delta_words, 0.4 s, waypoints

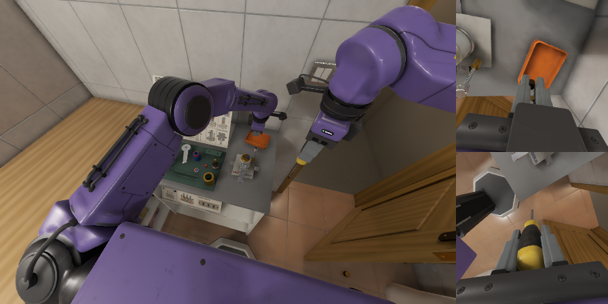R 194 296 215, 0 100 0, 55 0 83, 30. L 135 533 495, 6 97 23, 25 -24 94, 11. Base. Head 14 54. Camera 654, 0 81 58, 100 0 0

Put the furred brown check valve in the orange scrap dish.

R left 1 up 1 near 1 close 10 L right 23 down 55 away 38 tipaway 8 tipright 2 close 3 B500500500 E499500
